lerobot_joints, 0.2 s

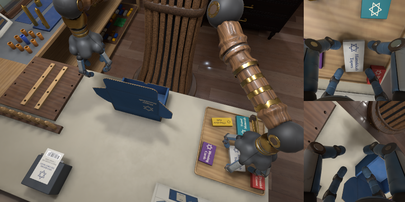R joints -38 -7 31 116 3 -110 -77, 481 -213 970, 0 -1 -100, 7 100 -1, 67, tips 0 -43 178, 44 0 179, 0 43 179, -43 0 179. L joints -7 27 48 64 -20 -83 -70, 650 470 838, -1 0 -100, -82 57 0, 96, tips 0 58 179, 58 0 179, 0 -58 179, -58 0 179. Torso joints 618. Base. Camera 879 185 1555, -45 -16 -88, -31 95 -2
{"right_j1.pos": -38.2, "right_j2.pos": -6.9, "right_j3.pos": 31.2, "right_j4.pos": 116.5, "right_j5.pos": 3.5, "right_j6.pos": -110.3, "right_j7.pos": -77.3, "right_grip.pos": 34, "right_thumb_x.pos": 0.0, "right_thumb_y.pos": -43.4, "right_thumb_z.pos": 178.4, "right_index_x.pos": 43.7, "right_index_y.pos": -0.3, "right_index_z.pos": 178.6, "right_middle_x.pos": 0.0, "right_middle_y.pos": 43.4, "right_middle_z.pos": 178.5, "right_ring_x.pos": -43.0, "right_ring_y.pos": 0.0, "right_ring_z.pos": 178.5, "left_j1.pos": -6.8, "left_j2.pos": 27.1, "left_j3.pos": 48.3, "left_j4.pos": 64.0, "left_j5.pos": -20.1, "left_j6.pos": -83.3, "left_j7.pos": -70.1, "left_grip.pos": 49, "left_thumb_x.pos": 0.0, "left_thumb_y.pos": 57.5, "left_thumb_z.pos": 179.1, "left_index_x.pos": 57.8, "left_index_y.pos": 0.1, "left_index_z.pos": 178.8, "left_middle_x.pos": 0.3, "left_middle_y.pos": -57.9, "left_middle_z.pos": 178.6, "left_ring_x.pos": -57.9, "left_ring_y.pos": -0.1, "left_ring_z.pos": 178.7, "t1.pos": 618.0, "forward.pos": 0.0, "left.pos": 0.0, "turn_left.pos": 0.0}

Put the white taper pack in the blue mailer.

{"right_j1.pos": -38.2, "right_j2.pos": -6.9, "right_j3.pos": 31.2, "right_j4.pos": 116.5, "right_j5.pos": 3.5, "right_j6.pos": -110.3, "right_j7.pos": -77.3, "right_grip.pos": 35, "right_thumb_x.pos": 0.0, "right_thumb_y.pos": -43.6, "right_thumb_z.pos": 178.5, "right_index_x.pos": 43.3, "right_index_y.pos": -0.4, "right_index_z.pos": 178.7, "right_middle_x.pos": 0.0, "right_middle_y.pos": 43.7, "right_middle_z.pos": 178.6, "right_ring_x.pos": -43.4, "right_ring_y.pos": 0.0, "right_ring_z.pos": 178.7, "left_j1.pos": -6.1, "left_j2.pos": 27.1, "left_j3.pos": 48.0, "left_j4.pos": 61.8, "left_j5.pos": -20.1, "left_j6.pos": -81.1, "left_j7.pos": -69.8, "left_grip.pos": 49, "left_thumb_x.pos": 0.0, "left_thumb_y.pos": 57.6, "left_thumb_z.pos": 179.1, "left_index_x.pos": 57.9, "left_index_y.pos": 0.1, "left_index_z.pos": 178.7, "left_middle_x.pos": 0.3, "left_middle_y.pos": -58.0, "left_middle_z.pos": 178.5, "left_ring_x.pos": -58.0, "left_ring_y.pos": -0.1, "left_ring_z.pos": 178.6, "t1.pos": 618.1, "forward.pos": 0.0, "left.pos": 0.0, "turn_left.pos": 0.0}
